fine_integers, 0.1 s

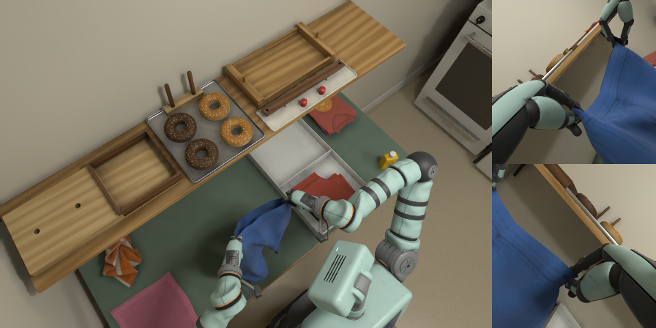R 435 -50 381, 40 11 -91, 88 24 42, 0, tips 13 42 101, 19 48 106, 4 34 99. L 434 155 382, 39 -32 -86, -66 56 -50, 0, tips 11 -47 102, 19 -49 106, 4 -30 100. Base. Camera 187 306 1473, 36 -27 -89, -62 -79 -1
43513,-4970,38127,17237,22556,4966,0,1263,4235,10065,1929,4850,10641,392,3391,9945,43358,15488,38151,-11928,25646,-6858,0,1056,-4708,10161,1943,-4931,10560,443,-2975,10016,0,0,0

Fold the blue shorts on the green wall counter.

43496,-4977,38149,17235,22548,4970,0,1767,6663,8439,1508,2055,9107,416,3318,9908,43343,15492,38169,-11936,25640,-6854,0,1783,-7518,8203,1593,-2426,9249,469,-2657,9807,21,0,0
